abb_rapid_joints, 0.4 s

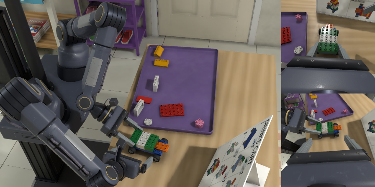R joints 42 32 8 92 31 73 50, 449 -308 120, 15 81 -57, 98 -19 0, 110. L joints -40 69 24 106 60 -70 136, 418 -182 55, 82 -16 -55, -19 -98 0, 63. Torso joints 517. Base. Camera 691 -958 1093, -21 68 -71, 97 22 -7
T_ROB_R: MoveAbsJ [42.0,31.8,7.7,91.6,30.8,72.6,50.5], vmax, fine, tool0;
T_ROB_R: g_MoveTo 110.0;
T_ROB_L: MoveAbsJ [-40.2,68.9,24.2,106.4,60.0,-70.4,136.1], vmax, fine, tool0;
T_ROB_L: g_MoveTo 62.7;
Set_torso [517.3];
Set_base [0.0,0.0,0.0];

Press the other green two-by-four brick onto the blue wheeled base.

T_ROB_L: MoveAbsJ [-40.2,69.4,24.0,106.3,59.7,-70.4,136.4], vmax, fine, tool0;
T_ROB_L: g_MoveTo 75.7;
Set_base [0.3,-0.1,0.0];
